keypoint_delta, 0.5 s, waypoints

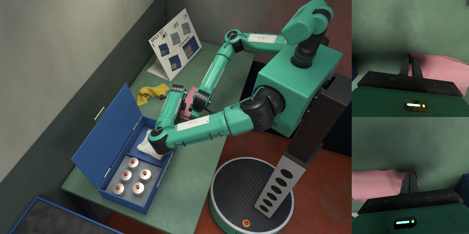R 95 1266 989, -15 98 12, -37 6 -93, 2. L 6 1272 1027, 2 100 6, 37 -7 93, 9. Base. Camera 2135, -1 78 62, 100 1 0

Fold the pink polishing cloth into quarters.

R499498500500500496504500504 L502496501498501494502499502 B500500500
